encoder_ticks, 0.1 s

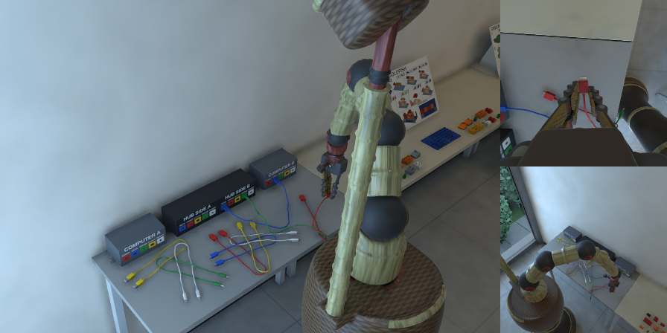R joints 33 38 33 83 0 26 46, 528 -319 74, 1 -1 -100, -98 -20 -1, 19. Torso joints 341. Base. Camera -592 879 1423, 65 -46 -61, -57 -82 3
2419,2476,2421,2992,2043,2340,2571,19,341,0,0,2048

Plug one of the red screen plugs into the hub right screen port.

2400,2430,2397,3004,2044,2399,2601,9,341,0,0,2048
